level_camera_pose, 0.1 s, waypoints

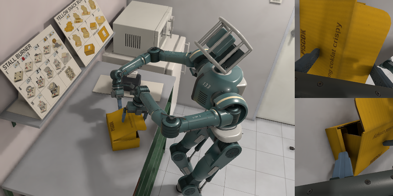R -103 1226 1344, 13 82 -56, 20 -58 -79, 0. L -22 1204 1236, -20 98 -4, 95 20 23, 110. Base. Camera 1308, 3 64 77, 100 -5 0
R474807586513582444520442421000 L495801559480598496595520523110 B500500500

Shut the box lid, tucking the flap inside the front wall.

R474809586513582444520442421000 L495789559491600498597509524104
